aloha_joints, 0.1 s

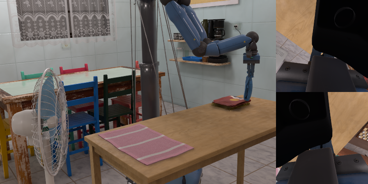R joints -18 24 82 0 -106 -72, 554 -58 1014, 0 0 -100, 100 0 0, 9. L joints -18 24 82 0 -106 -72, 553 61 1014, 0 0 -100, -100 0 0, 11. Torso joints 837. Base. Camera 500 -2008 1348, -33 92 -22, 94 33 -4
[-0.319, 0.425, 1.424, -0.001, -1.853, -1.250, 0.11, -0.320, 0.424, 1.426, 0.001, -1.847, -1.253, 0.10, 0.837, 0.000, 0.000, 0.000]

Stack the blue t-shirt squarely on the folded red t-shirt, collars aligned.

[-0.321, 0.426, 1.422, -0.004, -1.853, -1.245, 0.06, -0.317, 0.423, 1.428, 0.003, -1.847, -1.258, 0.06, 0.837, 0.000, 0.000, 0.011]
